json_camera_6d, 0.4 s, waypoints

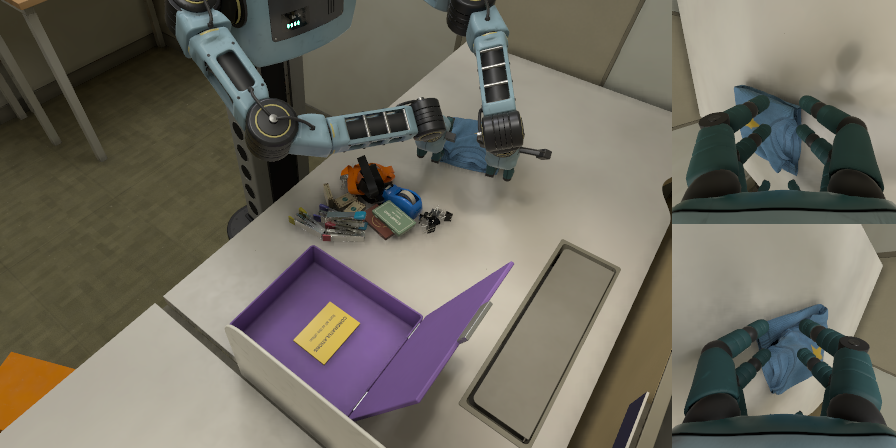R 243 -200 1150, 30 2 95, 33 -94 -8, 30, tips 19 -23 131, 19 23 131, -19 23 131, -19 -23 131. L 385 -148 1088, 35 10 93, -29 96 0, 30, tips 19 23 131, 19 -23 131, -19 -23 131, -19 23 131. Base. Camera 1563, 0 -64 -77
{"right": {"position": [0.243, -0.200, 1.150], "rotation": [-0.895, -0.340, 0.289, 0.330, -0.940, -0.084], "gripper": 0.030, "thumb": [0.019, -0.023, 0.131], "index": [0.019, 0.023, 0.131], "middle": [-0.019, 0.023, 0.131], "ring": [-0.019, -0.023, 0.131]}, "left": {"position": [0.385, -0.148, 1.088], "rotation": [0.888, 0.274, -0.370, -0.293, 0.956, 0.004], "gripper": 0.030, "thumb": [0.019, 0.023, 0.131], "index": [0.019, -0.023, 0.131], "middle": [-0.019, -0.023, 0.131], "ring": [-0.019, 0.023, 0.131]}, "base": [0.000, 0.000, 0.000]}

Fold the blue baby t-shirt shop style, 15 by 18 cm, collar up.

{"right": {"position": [0.250, -0.200, 1.171], "rotation": [-0.894, -0.342, 0.291, 0.332, -0.940, -0.085], "gripper": 0.030, "thumb": [0.019, -0.023, 0.131], "index": [0.019, 0.024, 0.131], "middle": [-0.019, 0.023, 0.131], "ring": [-0.019, -0.023, 0.131]}, "left": {"position": [0.386, -0.144, 1.100], "rotation": [0.887, 0.276, -0.371, -0.295, 0.956, 0.005], "gripper": 0.030, "thumb": [0.019, 0.023, 0.131], "index": [0.019, -0.023, 0.131], "middle": [-0.019, -0.023, 0.131], "ring": [-0.019, 0.023, 0.131]}, "base": [0.000, 0.000, 0.000]}
